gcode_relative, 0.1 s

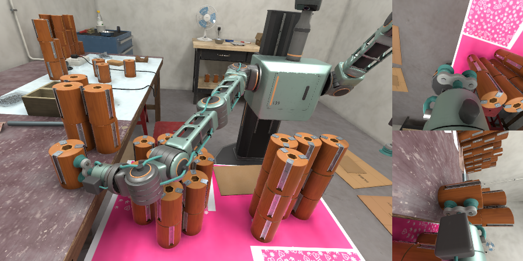R 603 -737 251, -41 -89 -19, -8 -17 98, 0. L 586 72 323, 0 0 -100, 0 -100 0, 40. Camera 998 -495 611, -86 7 -51, 4 100 7

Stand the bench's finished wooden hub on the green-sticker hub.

T1 G91 G1 X0.7 Y0.7 Z4.1 A-0.4 B0.2 C0.0 S0.0
